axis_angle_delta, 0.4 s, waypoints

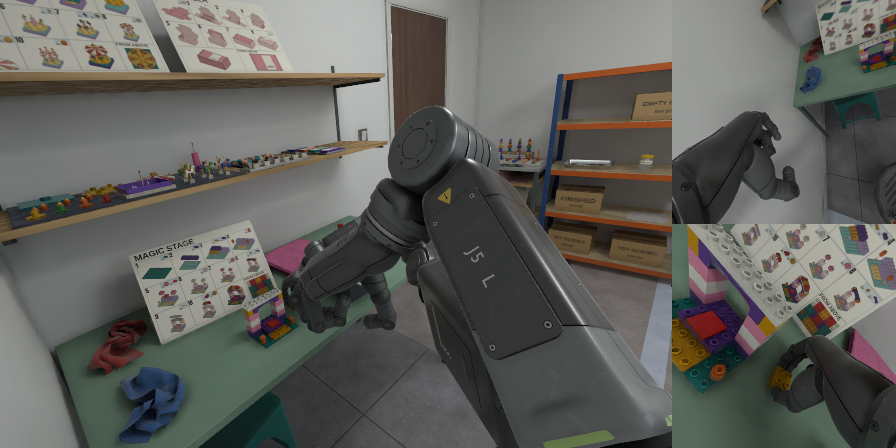R 431 -521 19, 0 0 -100, 83 -55 0, 26, tips 15 26 124, 23 67 125, 6 67 125, -10 40 63, -21 39 57. L 338 150 402, 0 0 -100, -94 35 0, 28, tips 16 -17 106, 16 -77 107, 6 -44 74, -10 -40 66, -21 -39 60. Base. Camera 371 462 648, -10 -93 -34, -99 14 -9

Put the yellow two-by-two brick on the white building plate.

right position: 0.1 0.1 3.4; rotation: 0.04 0.05 -1.00 1.5; gripper: 1.1; thumb: 0.3 2.6 -0.8; index: -0.2 -1.4 -0.4; middle: 0.0 -1.3 -0.5; ring: 0.0 0.0 -0.4; little: 0.0 0.1 -0.3
left position: 0.0 0.0 0.0; gripper: 2.8; thumb: 0.0 0.1 0.0; index: 0.0 -0.1 0.0; middle: 0.0 0.0 0.0; little: 0.0 0.0 0.0
base: 0.0 0.0 0.0
